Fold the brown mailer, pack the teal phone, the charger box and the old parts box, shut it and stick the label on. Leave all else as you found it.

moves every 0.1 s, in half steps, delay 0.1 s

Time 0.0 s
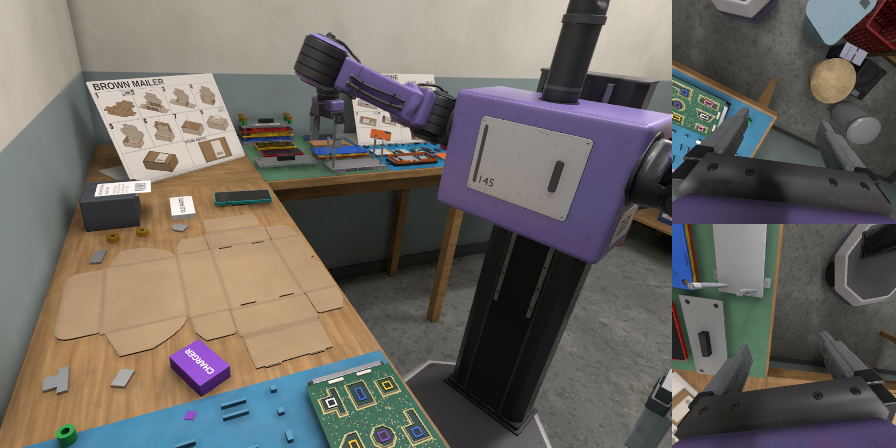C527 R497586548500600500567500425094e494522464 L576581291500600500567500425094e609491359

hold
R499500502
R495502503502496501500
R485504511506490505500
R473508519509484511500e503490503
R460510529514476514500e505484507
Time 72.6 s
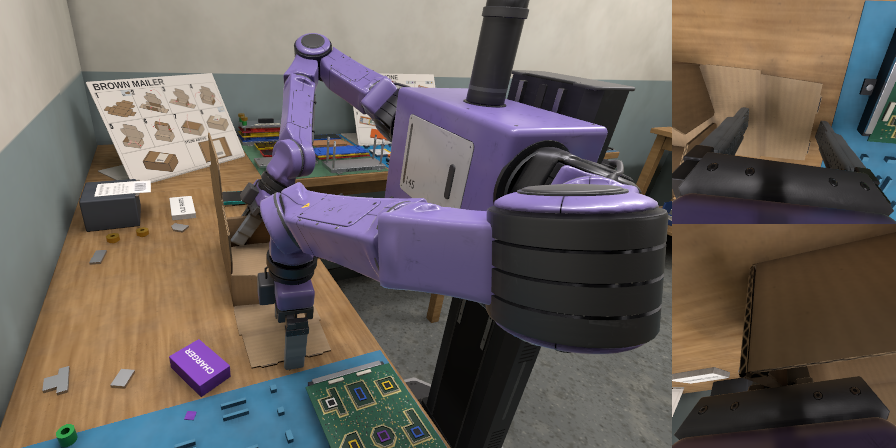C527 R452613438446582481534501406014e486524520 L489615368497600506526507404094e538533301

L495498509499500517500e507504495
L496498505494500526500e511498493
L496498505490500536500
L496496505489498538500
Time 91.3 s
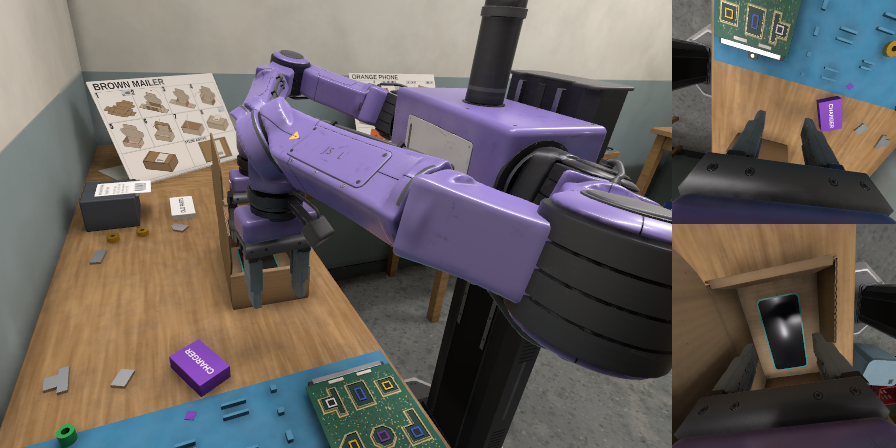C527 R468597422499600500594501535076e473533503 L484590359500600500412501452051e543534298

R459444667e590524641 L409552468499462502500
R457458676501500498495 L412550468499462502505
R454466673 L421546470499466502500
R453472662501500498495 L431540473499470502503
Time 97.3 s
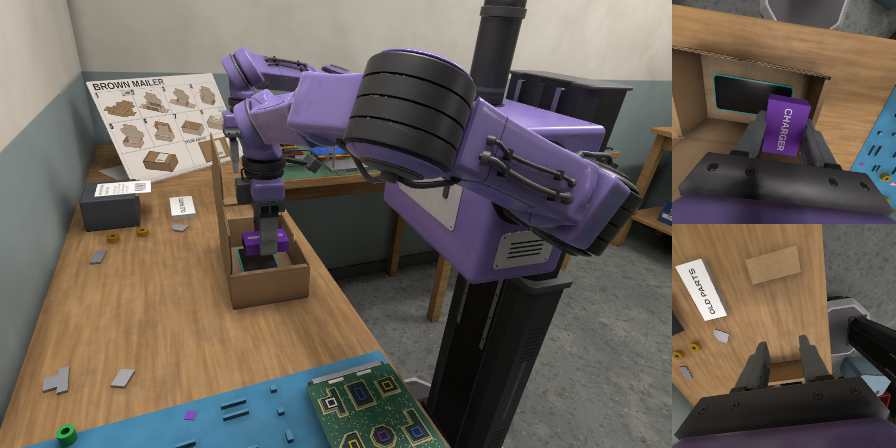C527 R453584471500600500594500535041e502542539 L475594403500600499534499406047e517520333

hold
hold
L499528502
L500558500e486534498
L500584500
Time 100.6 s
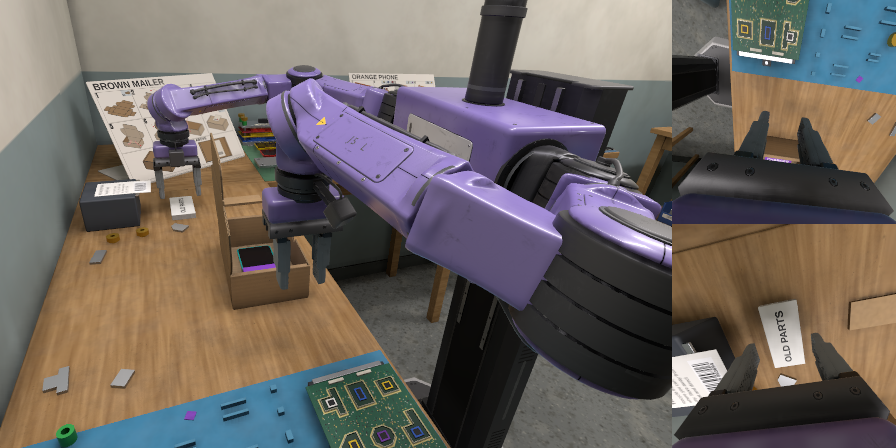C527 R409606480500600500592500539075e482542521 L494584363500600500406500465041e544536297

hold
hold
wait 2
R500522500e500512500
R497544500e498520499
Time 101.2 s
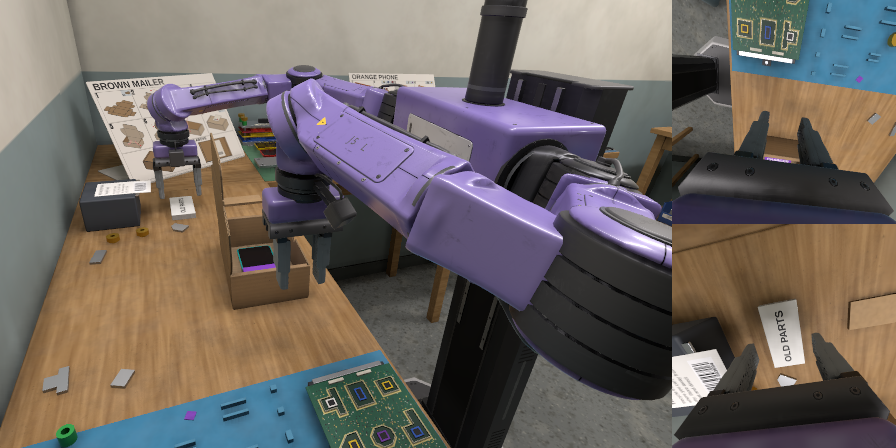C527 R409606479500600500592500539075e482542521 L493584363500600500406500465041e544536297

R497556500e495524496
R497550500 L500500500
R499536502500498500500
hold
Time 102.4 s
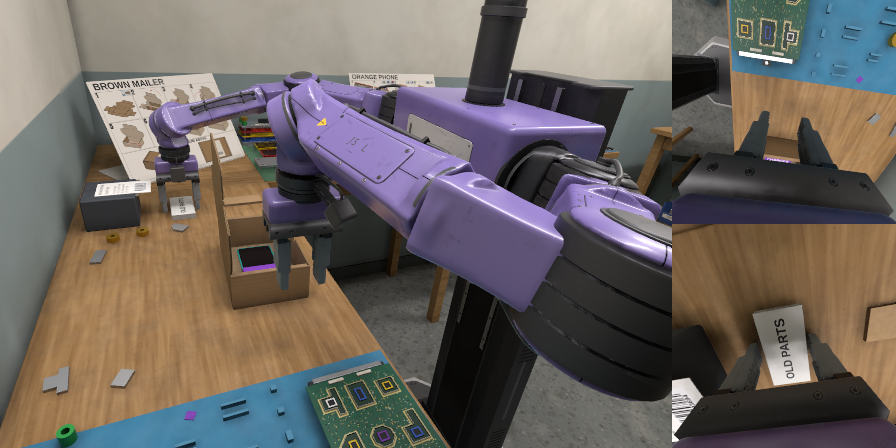C527 R409616480500600500592500540066e481546520 L494584363500600500406500465041e544536297

hold
R501498498500500500497
hold
R500498500500500500497
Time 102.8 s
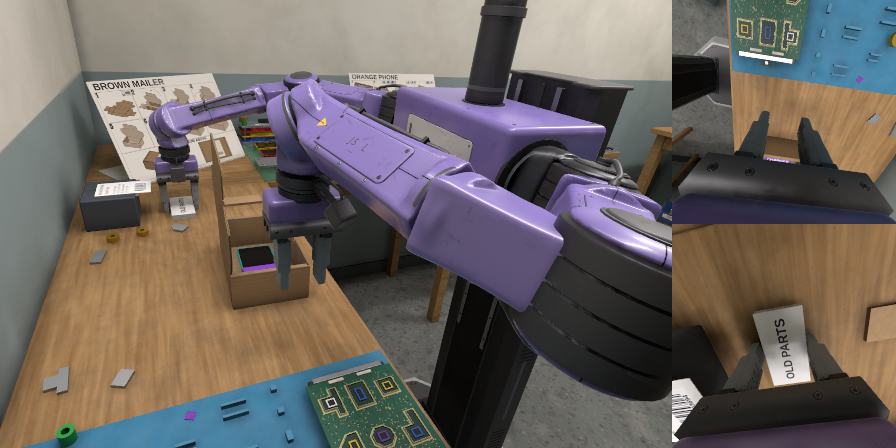C527 R409616479500600500592500540060e481546520 L494584363500600500406500465041e544536297

hold
R500500500500500500497
hold
R500500500500500500497
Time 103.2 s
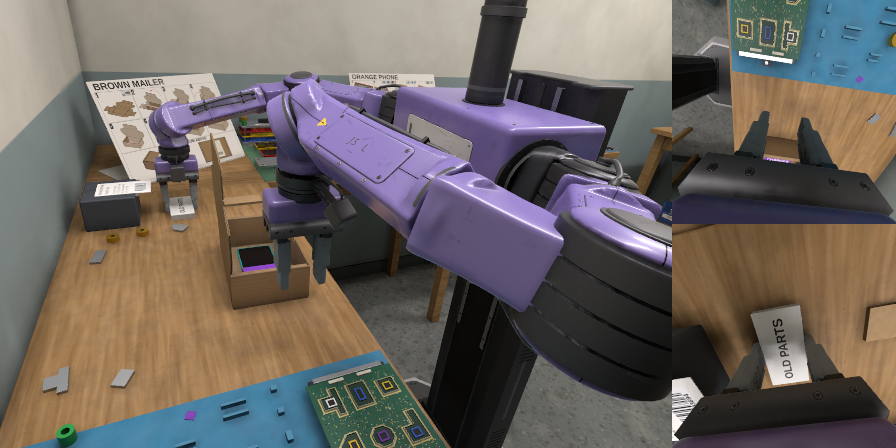C527 R409616479500600500592500539054e481546520 L494584363500600500406500465041e544536297

hold
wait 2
R510462498
R526426493
R565404484
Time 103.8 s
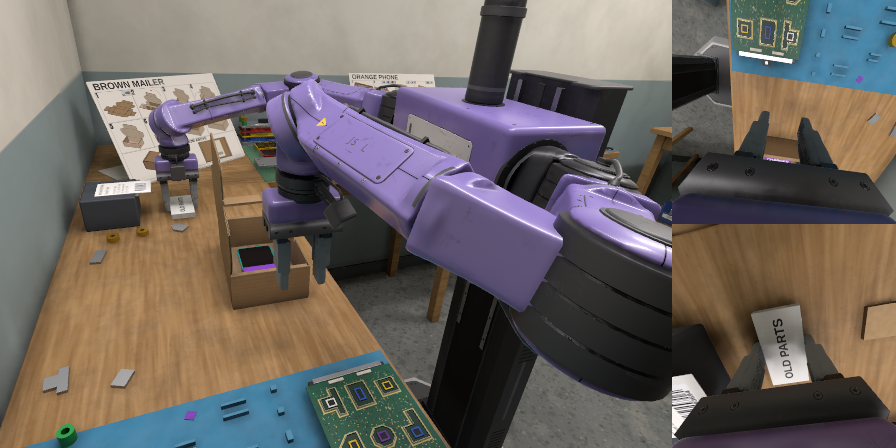C527 R409613479500600500592500540054e481545520 L493584363500600500406500465041e544536297

R607410475500502500500
R639428468
R656446461e570506566
R659458448501502498500e557508550
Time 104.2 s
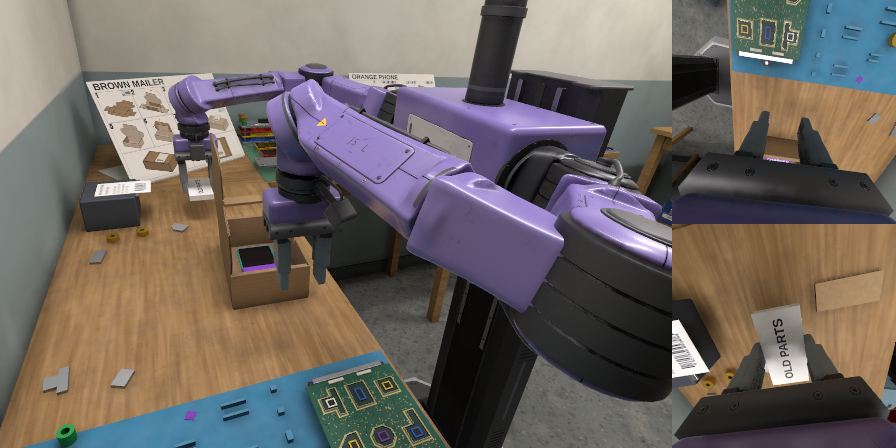C527 R426599475499600500592501539054e488541528 L494584363500600500406500465041e544536297

R653466430
R632474402500504497500
R610484375
R589494353
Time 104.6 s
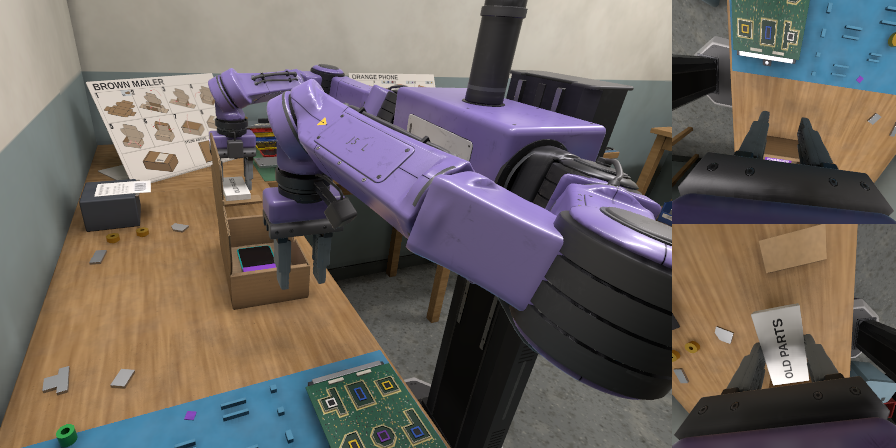C527 R449594464499600500593501537054e495541534 L494584363500600500406500465041e544536297

R574498343500502497500e418458408
R567500342e417458394
R561500350498502499500e425462387
R551500373e441466399
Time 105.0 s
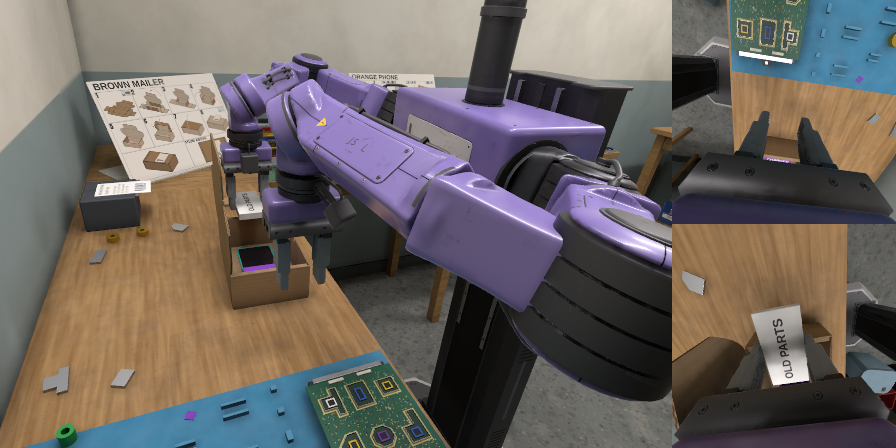C527 R460594439500600501593500537054e484535522 L494584363500600500406500465041e544536297

R540500400e457476414
R527500437
hold
R506500487
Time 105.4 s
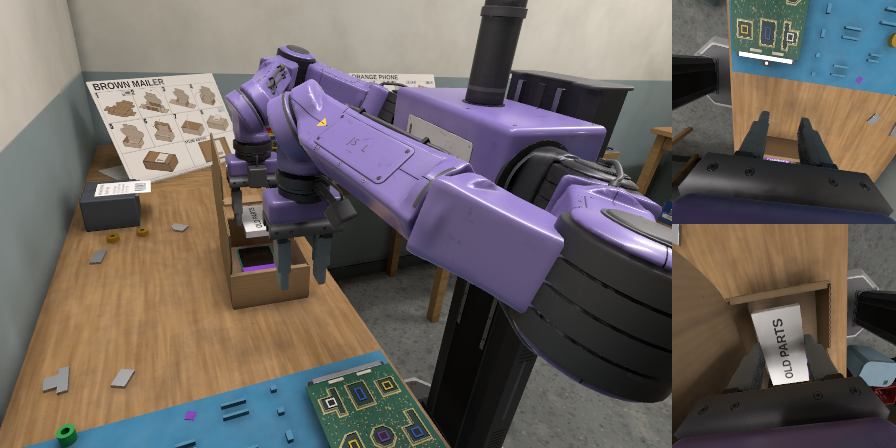C527 R466594424500600500593500536054e476530508 L494584363500600500406500465041e544536297

R501500496500502500500
hold
hold
hold
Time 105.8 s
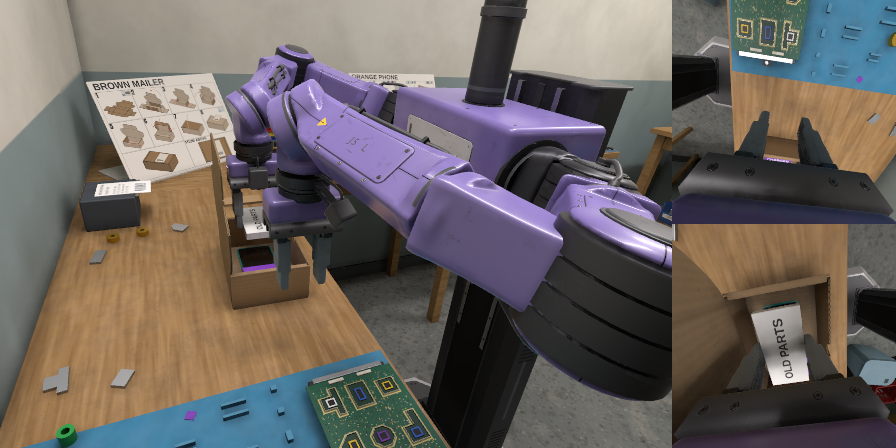C527 R467594423500600500594500535054e475530506 L494584363500600500406500465041e544537297

hold
R502528501
R502558501
R502584501e488542498
R500590500
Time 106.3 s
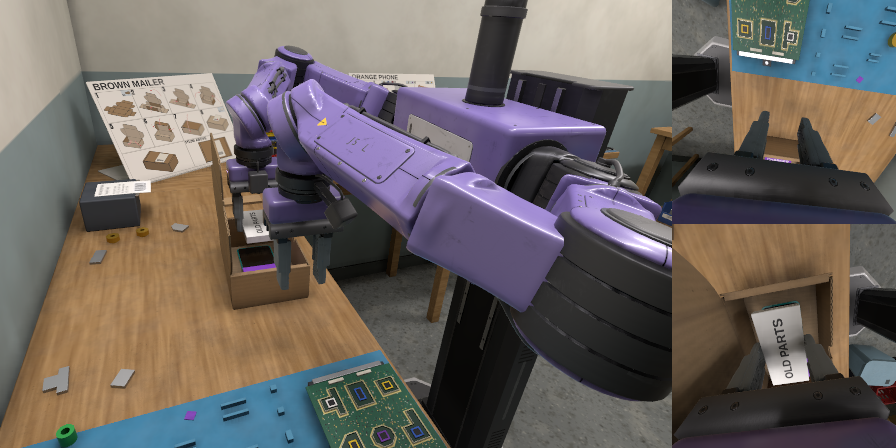C527 R467597423500600500594500535054e475531506 L494584363500600500406500465041e544537297

R502578501499502502500
R502562501499502502512
R503538500
hold
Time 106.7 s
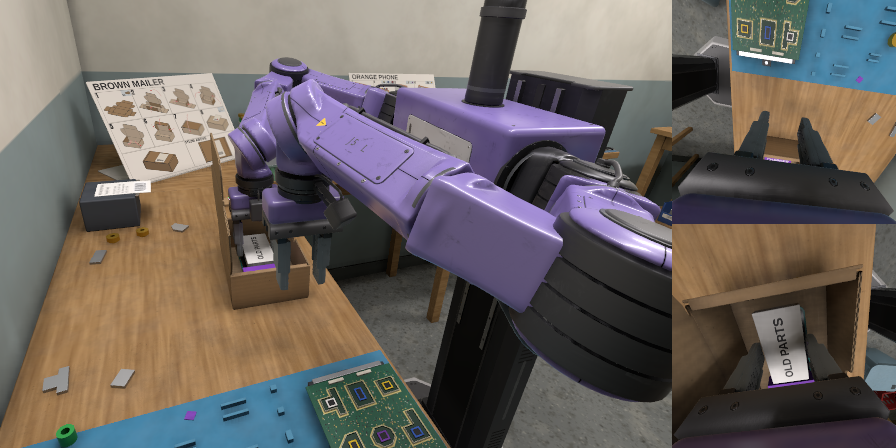C527 R467610423500600500594500535066e473537505 L494584363500600500406500465041e544537297

hold
hold
hold
hold
R499492502e499498502 L500492500e500492500
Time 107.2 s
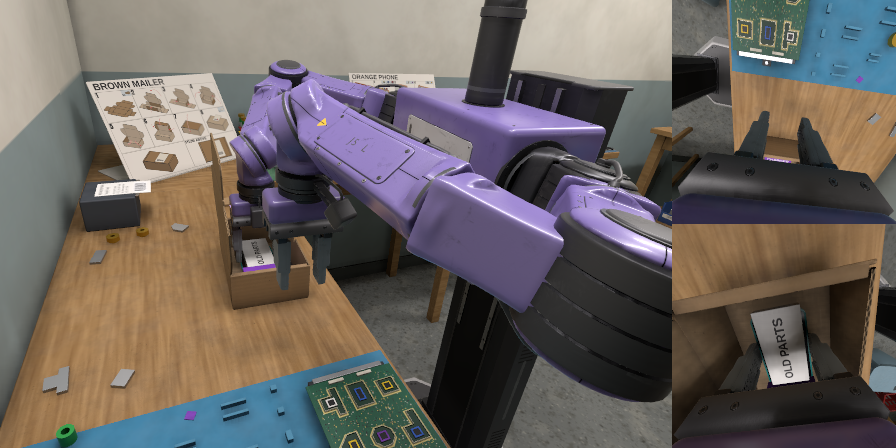C527 R467613423500600500594500534066e473538505 L494584363500600500406500465041e544537297

R499480502e499484502 L500480500e500480500
R500464500e500468500 L500464500e500464500
R500448500e500452500 L500448500e500450500
R501434498e502440501 L500434500e502438501
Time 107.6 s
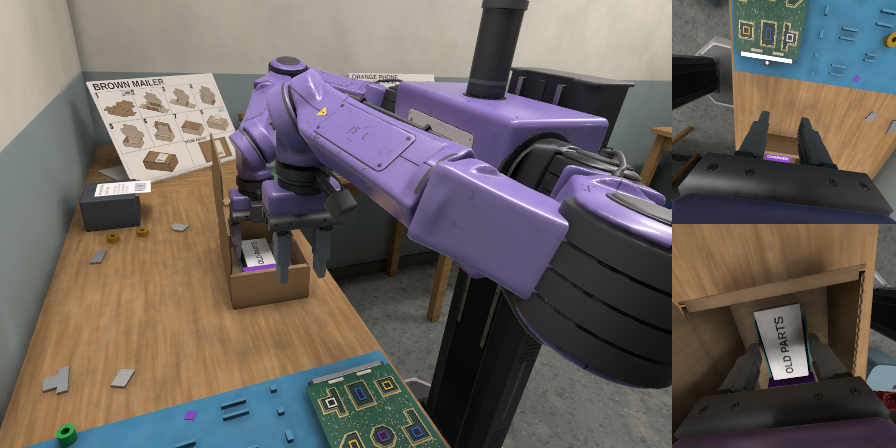C527 R467609423500600500594500534066e473536505 L494581363500600500406500465041e544534297

R500434500e502440501 L500434500e502438501
R500442500e500444500 L500442500e500444500
R500444500e500444500 L500444500e500446500
R500444500e500444500 L500446500e500446500
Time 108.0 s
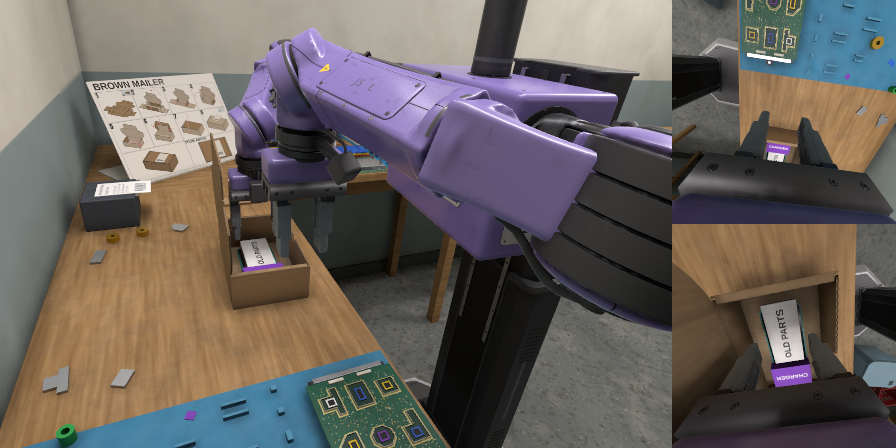C527 R467599423499600500594501534066e473527505 L494570363500600500406500465041e544524297

R500448500e500446500 L500448500e500446500
R502448501e500448500 L502448501e500448500
R500450500e500450500 L502448501e500448500
R500450500e500450500 L500450500e500450500
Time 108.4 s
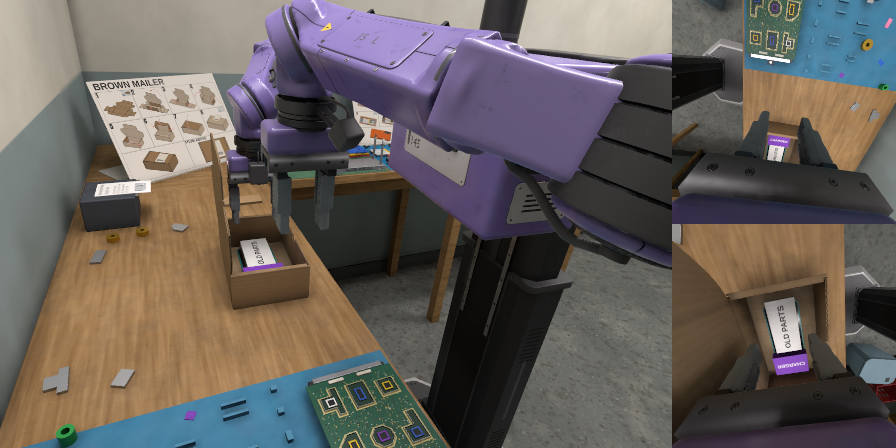C527 R467590423500600500594500534066e473518505 L494562363500600500406500465041e544516297

R500452500e498450499 L500450500e500450500
R501448498e500448500 L500448500e500448500
R501450498e500450500 L500450500e500450500
R500458500e498456499 L500458500e500456500
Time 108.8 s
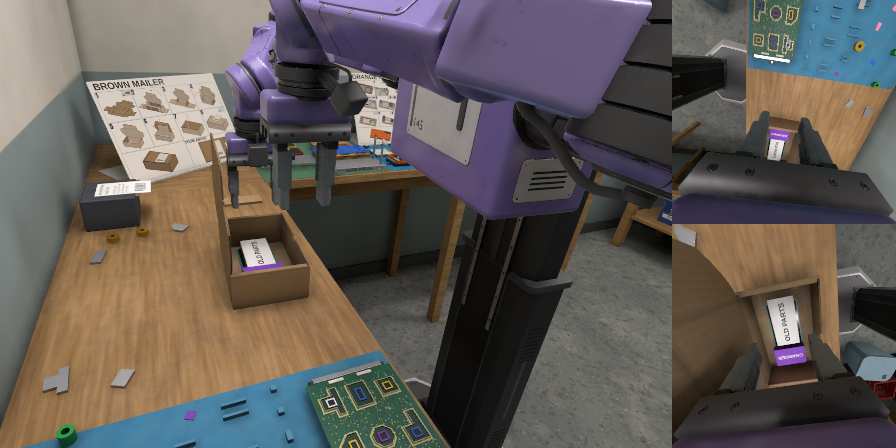C527 R467582423500600500594500534066e473510505 L494553363500600500406500465041e544508297

R500472500e498466499 L500472500e498468499
hold
L500496500
hold
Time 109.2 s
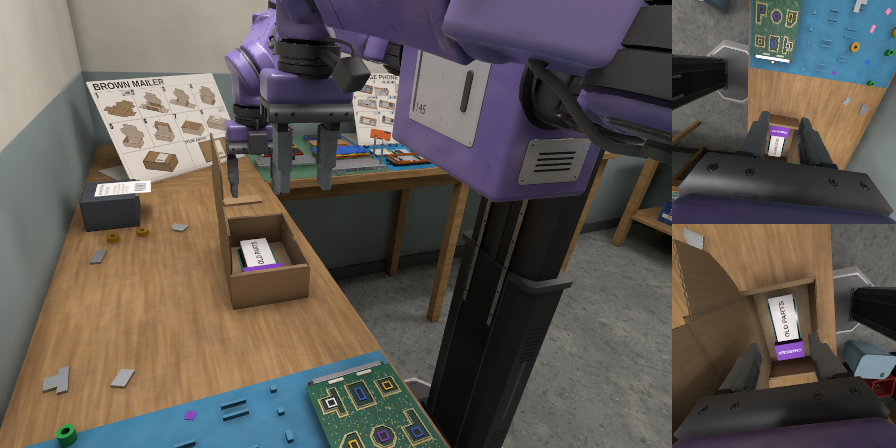C527 R467578423500600500594500534066e473504505 L494549363500600500406500465041e544502297

hold
R493470533
R483440567500498500497
R475408602500496500500
R467396621501494498497e573486609
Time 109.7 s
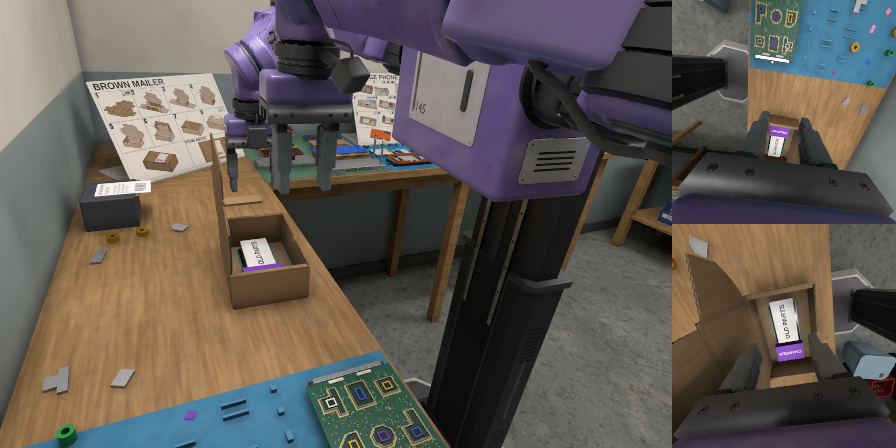C527 R466574427499600500594501535063e475502509 L493549363500600500406500465041e544502297

R446396624501494498500e572496597
R418410616501494498497e559506573
R386438595501494498500
R369464573501494498497
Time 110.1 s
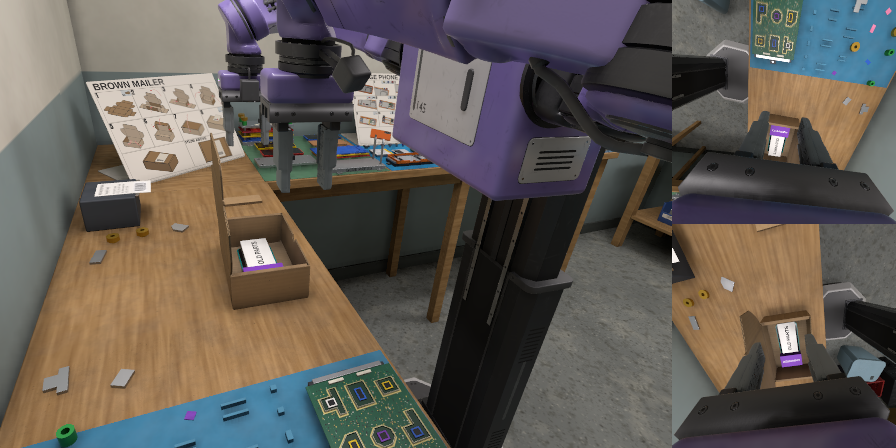C527 R458558446500600499593501537057e486501525 L494549363500600500406500465041e544501297

R375484549
R396494533503496500497
R434498520
R465500510502498501497
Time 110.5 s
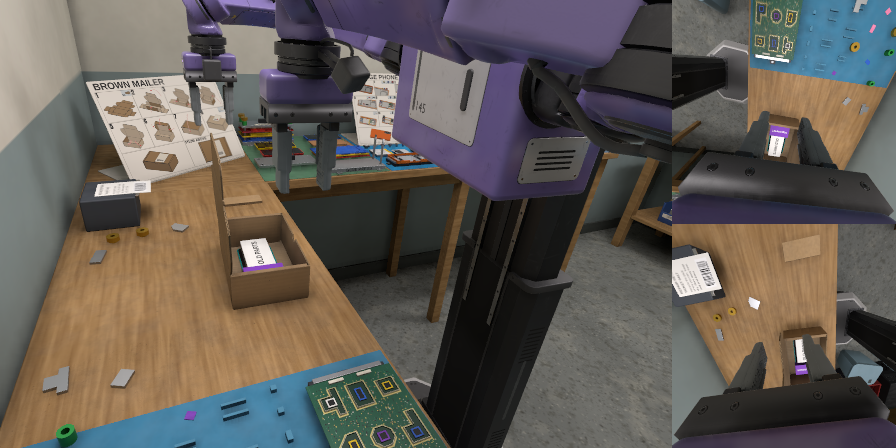C527 R439554455501600500592499540051e486501525 L493549363500600500406500465041e544502297

hold
R497500500499500502497
hold
R500500500500500500497
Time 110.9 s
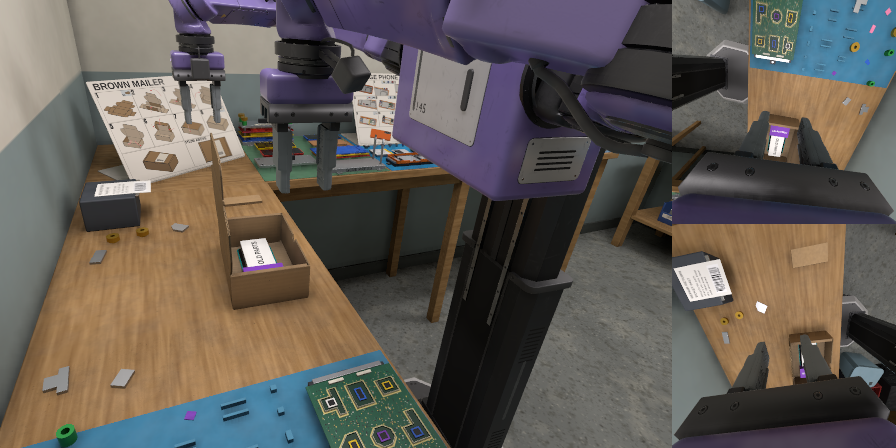C527 R434554457501600500591499541045e485501523 L494549363500600500406500465041e544502297

B496500497
B483500490
B469501480
B460501469
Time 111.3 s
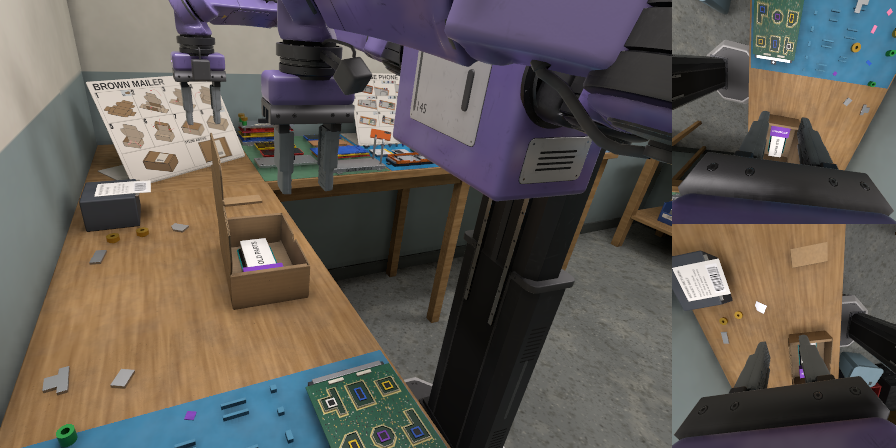C527 R436555457501600500591499541042e487501524 L495550363501600500406500465041e547501297

R514492509 B463502467
R505496507499500502497 B475501476
hold
R482508490
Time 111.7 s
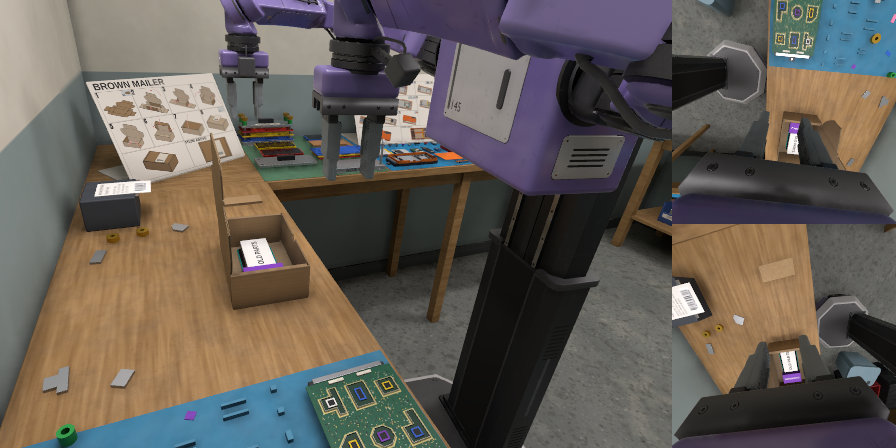C527 R455553472499600499594501535040e508501534 L508548375499600499404499471041e552501304

hold
hold
hold
hold
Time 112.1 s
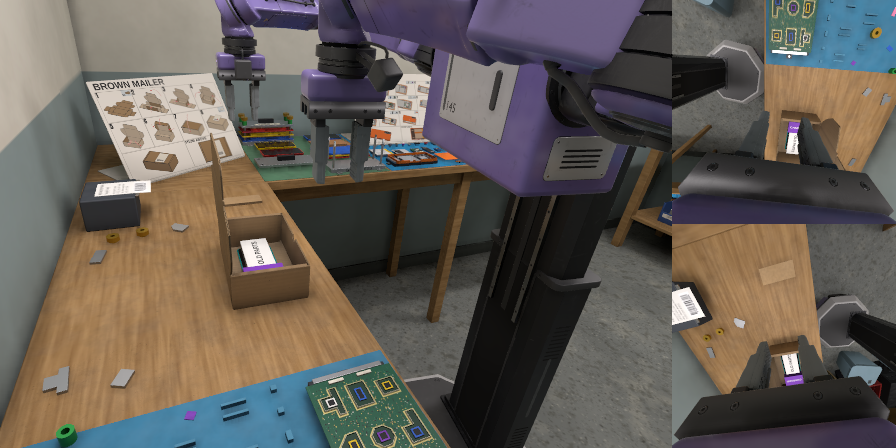C527 R452554472501600500594499534039e509501535 L504550374500600500404500472041e551502304

hold
hold
hold
hold
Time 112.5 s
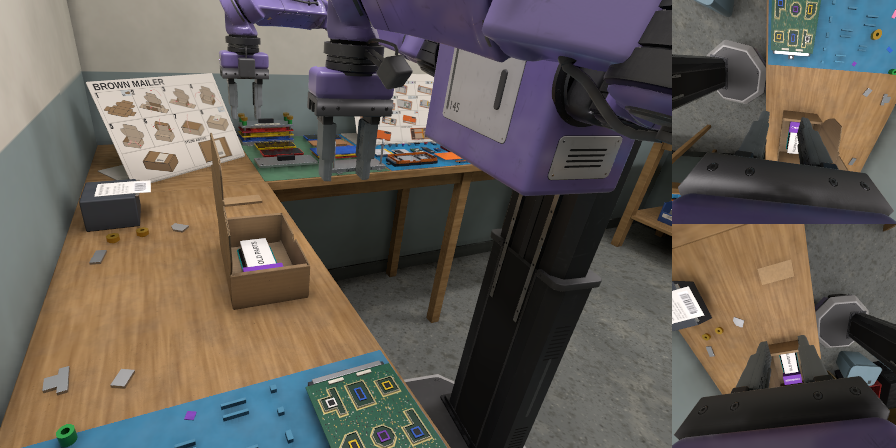C527 R453554472500600500594500534039e508501535 L506549374500600500404500472041e552501304

hold
hold
hold
hold
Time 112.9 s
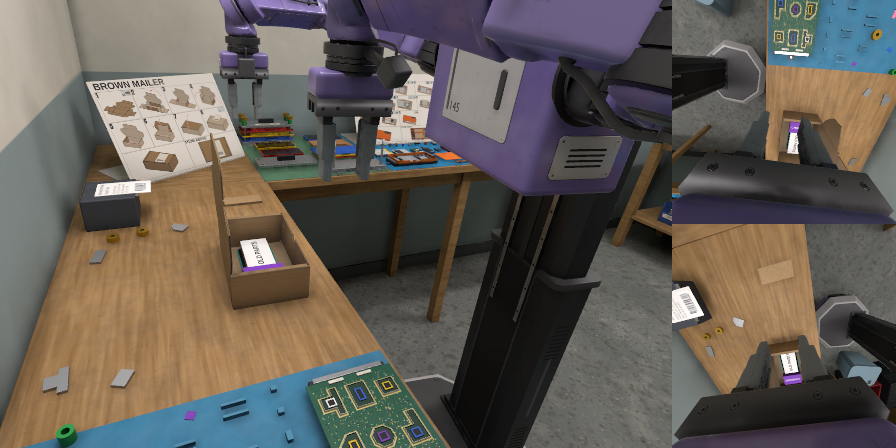C527 R453554472500600500594500534039e508501535 L506549374500600500404500471041e552501304

hold
hold
hold
R498494459500522500500 L474512499507498504500
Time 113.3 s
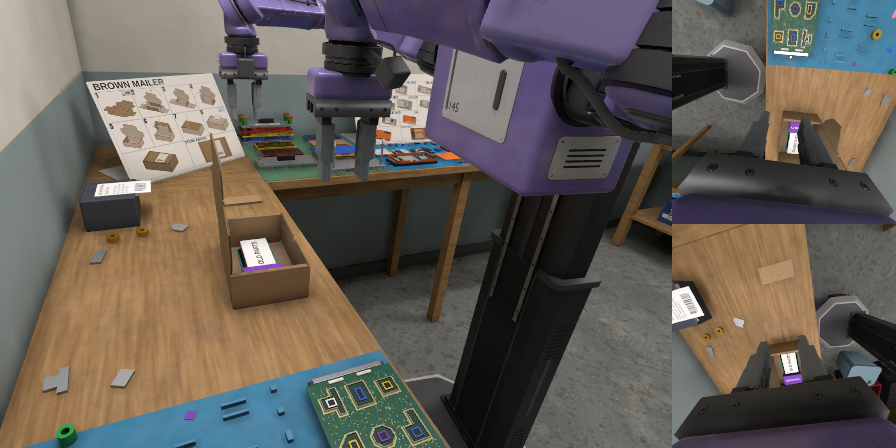C527 R453554472500600500594500534039e508501535 L506549374500600500404500472041e552502304

R495486415500544500491 L444526498516498506497
R493480366500566500500 L413542495526496509500
R490476340500578500483e436448386 L393552491534496510497e491568498
R491474328500586500500e439448368 L383558490537496512500e490574502
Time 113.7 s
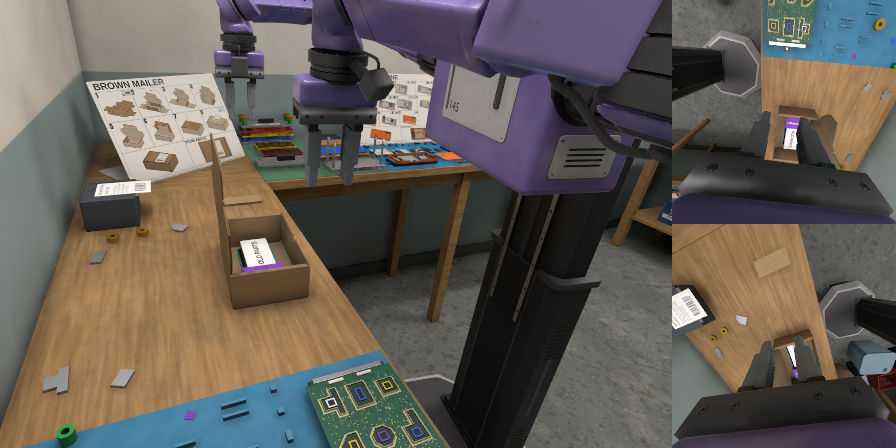C527 R453552462500600500599500516030e503497528 L499552375498600506404500471038e551505304

R493474325500588500490e449450355 L380558493537496512500e486572507
R495478331500586500500e460454352 L386554496532494514500e484562510
R495482341499580502496e473462355 L397546495531494513496e486554514
R495488366499568502500e485474375 L414538496527496512500e487544513
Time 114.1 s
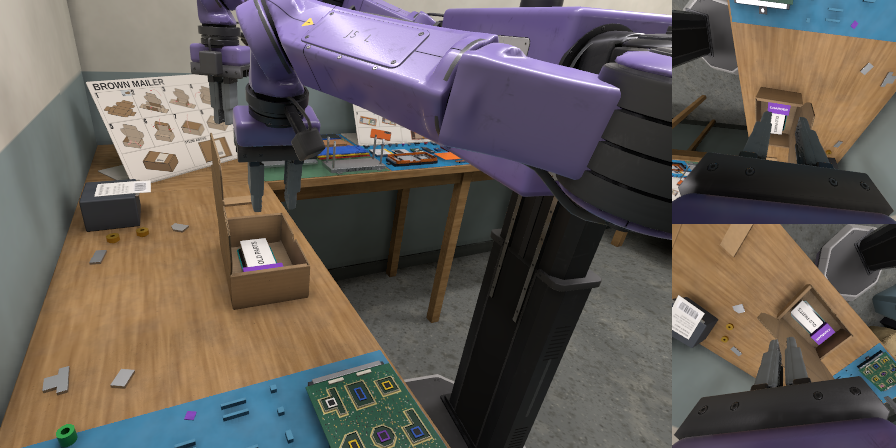C527 R451548434501600501595499469010e494488505 L480561373492596526405501468035e548516305

R497494395499552502495 L434530494521496510500e491536511
R499496436499532502500 L457518498
R499498470
R499498492499506502500 L492502504503500503500
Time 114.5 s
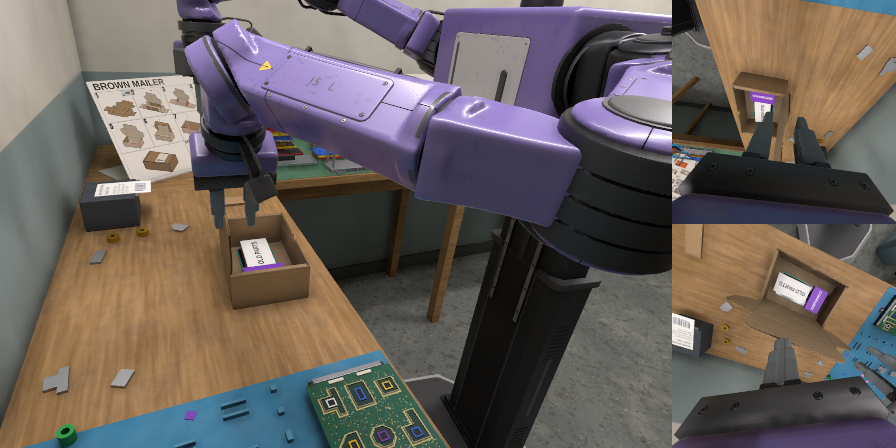C527 R450547415500600501580500440000e492485488 L469567372487592537406500466031e546522307

hold
hold
hold
L494522508500500497500
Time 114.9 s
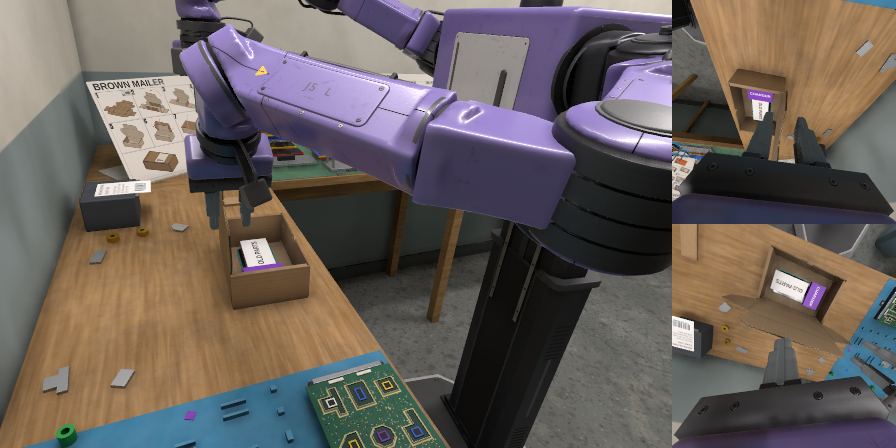C527 R450547414500600500578500438000e492485486 L468567373486591538406500466031e546523307

L487540518501502496500
L485550524
R499502502 L488546521503502497487
R499506502 L494532513501500498500
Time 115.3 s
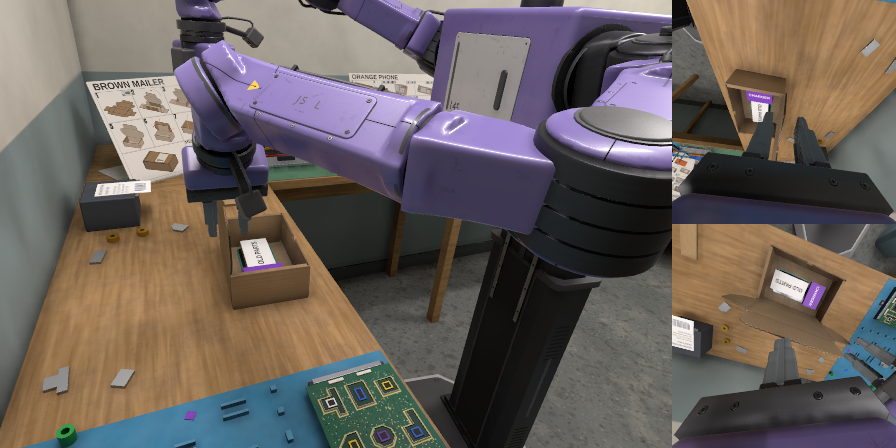C527 R450547414500600500579500438000e492485486 L466572375488591539406502467031e544525309

R499512502 L499516507500500500469
R500518503 L500504503
R503520503
R510520506
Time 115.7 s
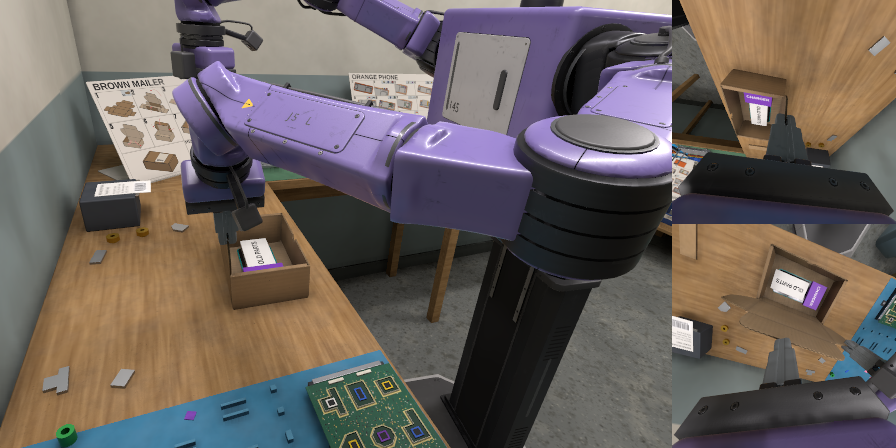C527 R450548414500600500579500438000e492485486 L465575376489591539406502467002e543526311

R519518508
R528514510
R534512513
R538516514
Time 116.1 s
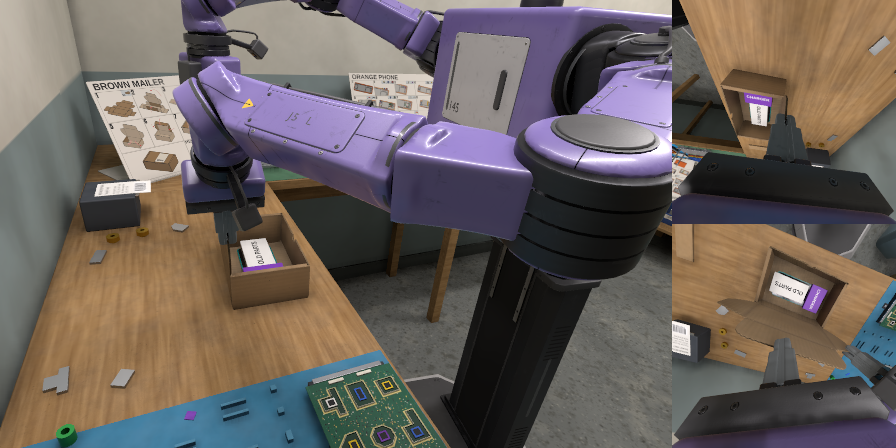C527 R453551415500600500579500438000e492485489 L465575376489591539406502467002e543526311

R541522516e501504530
R544534516e501506530
R546546517e500510528
R541560516e498514522
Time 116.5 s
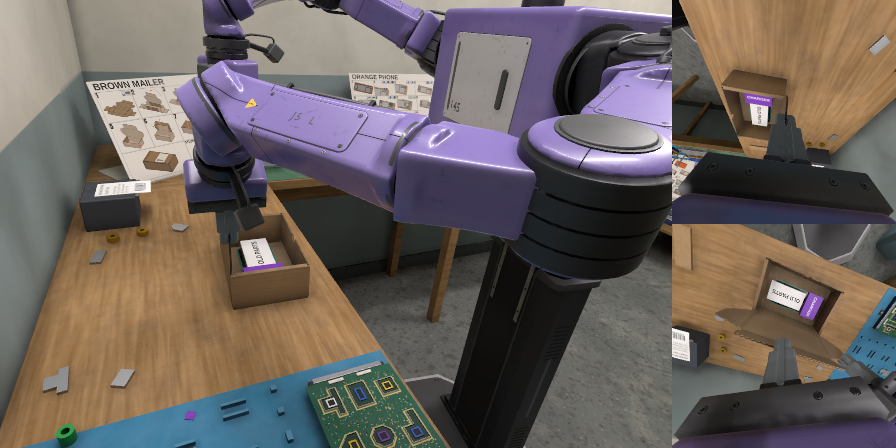C527 R459552418499600500578501438000e493485493 L466575377488591539405502468002e543526311

R534570513e494522516
R524574509
R518568507
R509560502
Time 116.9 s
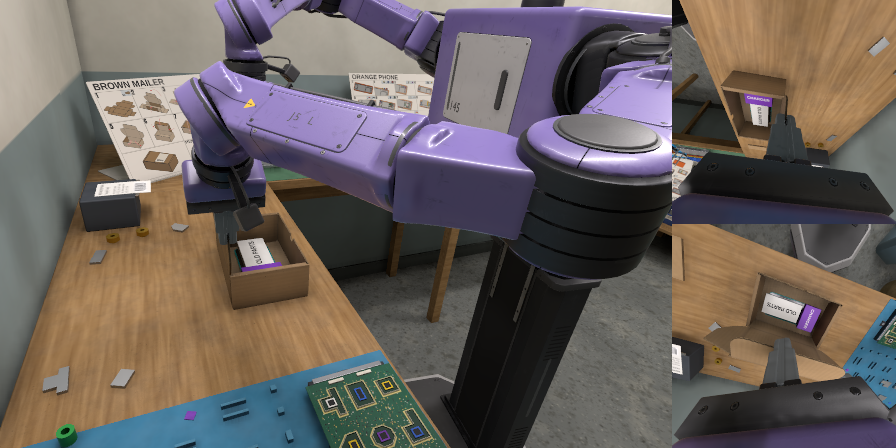C527 R465561420499600500579500438000e493487497 L465575376488591539406502467002e543526311

R503550500
R498534499
R498514499
R498480499
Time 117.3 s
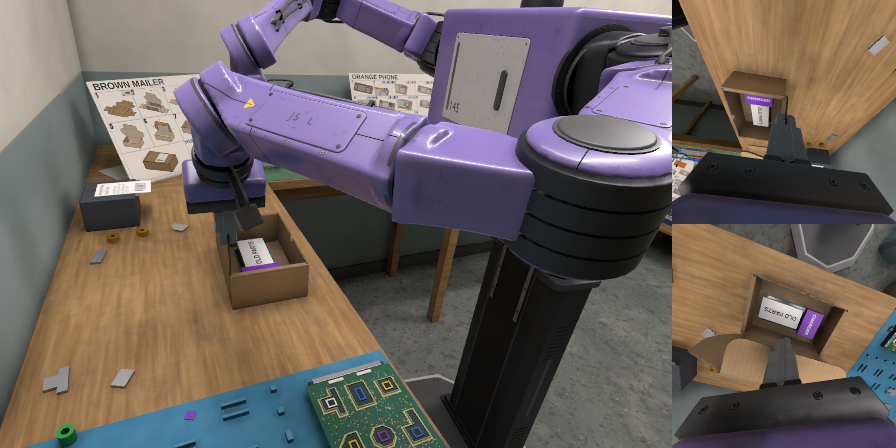C527 R466570420499600500578500438000e492490496 L466575376488591539405502467002e543526310

R497446497e507480504
R488412495e512470502
R478396498498496499500e513468506
R466408519490478499500
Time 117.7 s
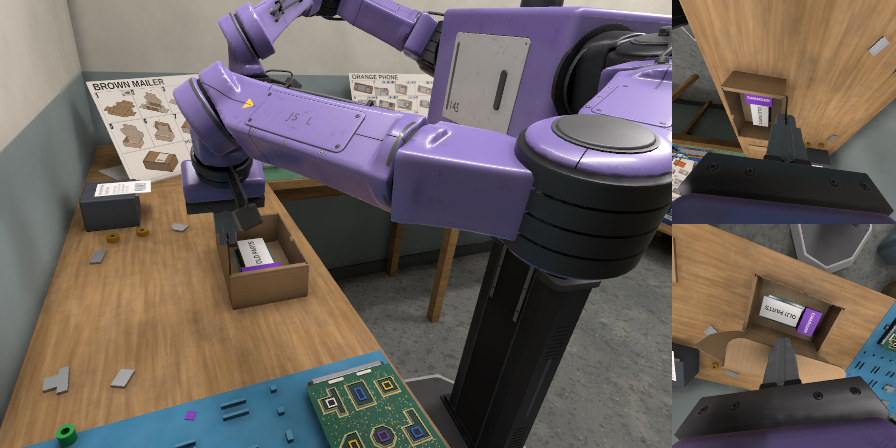C527 R466563420500600500579500438000e493487497 L465575376488591539406502467002e543526311

R456432546480456502510
R443460575472436502509
R433480590466424503505
R427498593465418504500e517576598
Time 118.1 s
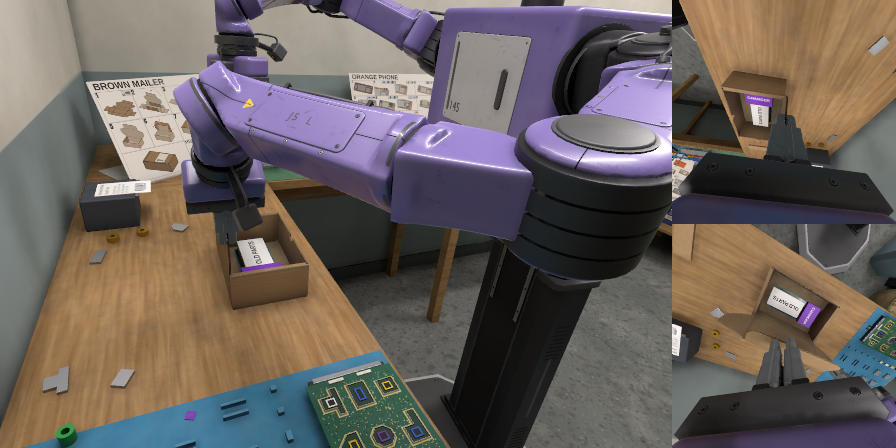C527 R459551425500600492589496454008e495487505 L465575376488591539406502467002e543526311

R423512592464416506507e517580582
R423524592464414506500e512580560
R425532589465418504506
R439552569471432504500
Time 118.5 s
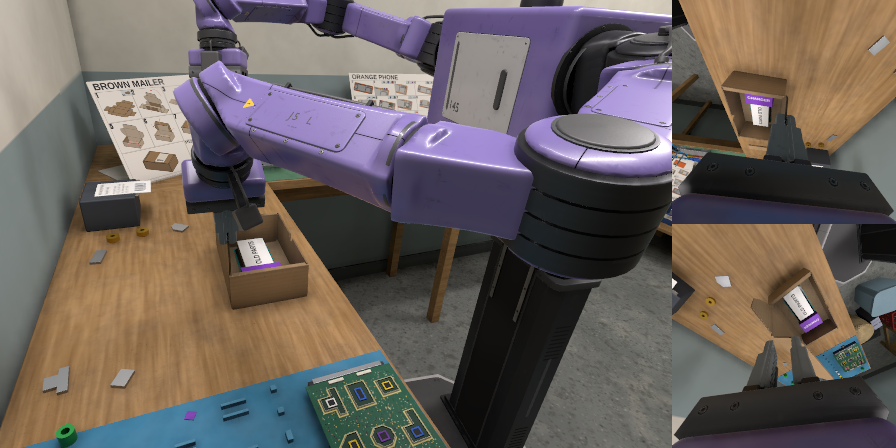C527 R447551440507596473600493500022e497499519 L465575376488591539406502467002e543526311

R456572544477450502500
R478578513487470503500
R494570495
R502544488
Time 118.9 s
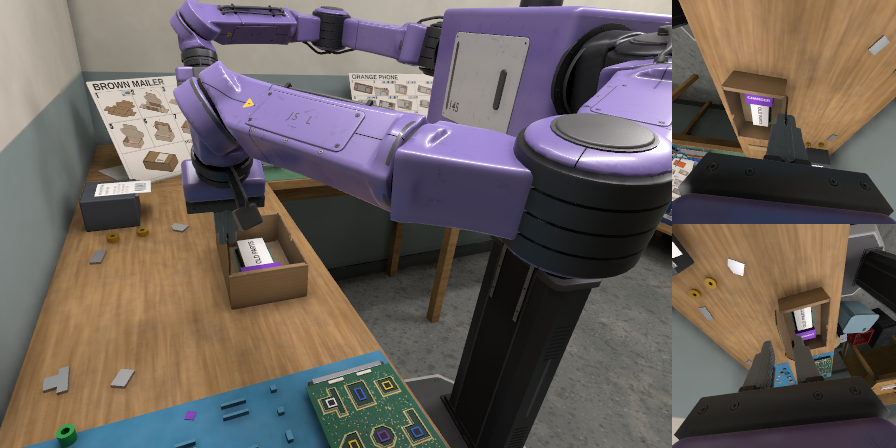C527 R439561449516591463595496532028e496508521 L465575377488591539406502467002e543526311

hold
R503508497
hold
hold
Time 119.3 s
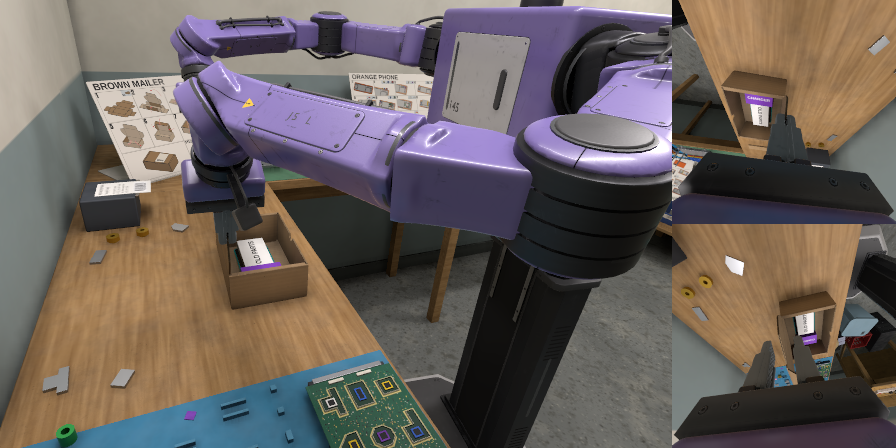C527 R439567447516591463594497534028e496510520 L465575377488591539406502467002e543526311

hold
R499522489499498502500
R497542479499496502500
R498552475499496502500
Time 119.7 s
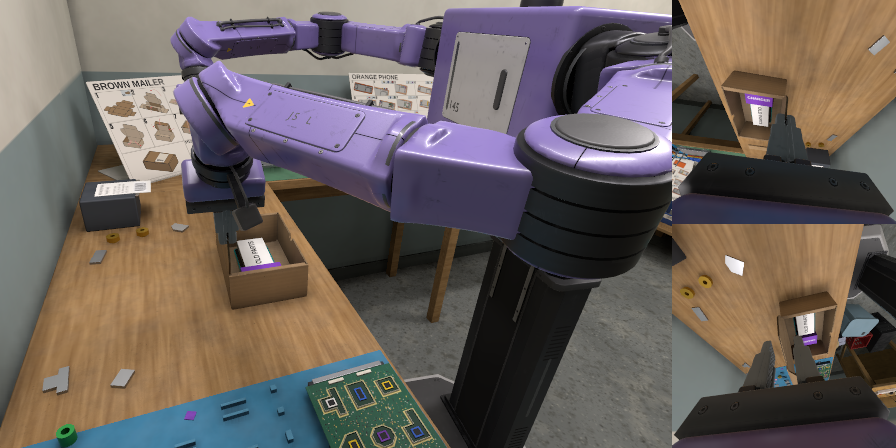C527 R439568447516591463594498535028e496510520 L465575377488591539406502467002e543526311

R501546477499498502490
R503530487e497518495 Le500500500
hold
R501506498
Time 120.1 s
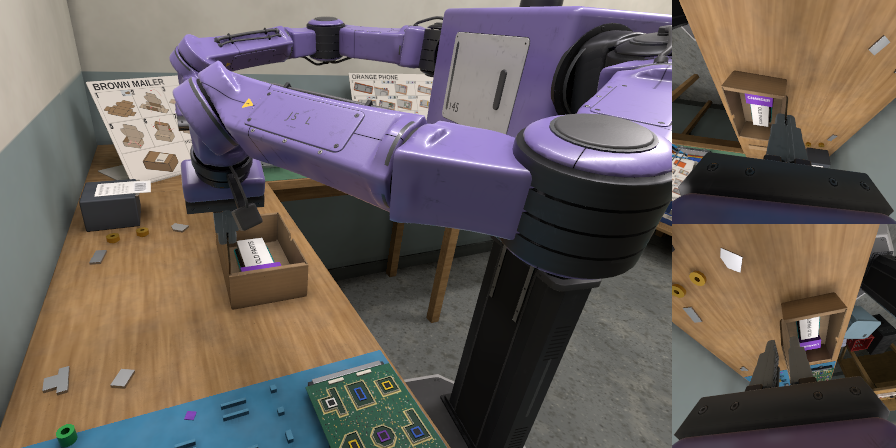C527 R439575443516591462593499536018e494513517 L465575377488591539406502467002e543526311

R500502500500500500482
hold
hold
Re498480496 Le500500500
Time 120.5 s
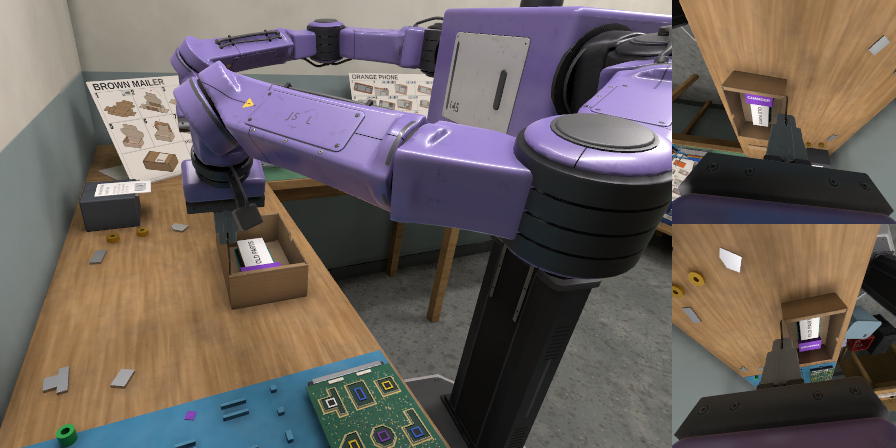C527 R440576443516591462593499536002e495514518 L465575377488591539406502467002e543526311

Re498460493
Re496440486 Le503508500
R501500498e495436481
Re496430473
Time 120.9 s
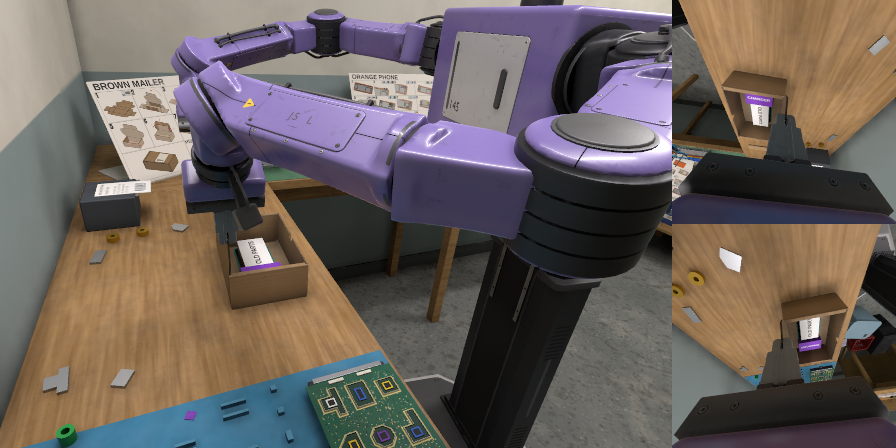C527 R440576443516591462593499536002e494509517 L465575377488591539406502467002e543526311

Re497432469
Re498430462
Re499434457
Re500436453
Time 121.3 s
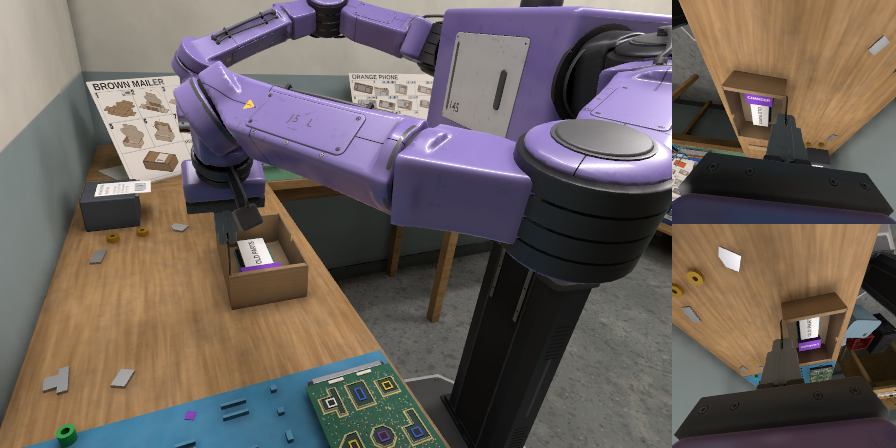C527 R440576443516591461593499536002e494499513 L465575376488591539406502467002e543527311

Re501438449
Re502440442
Re503442437
Re505446431
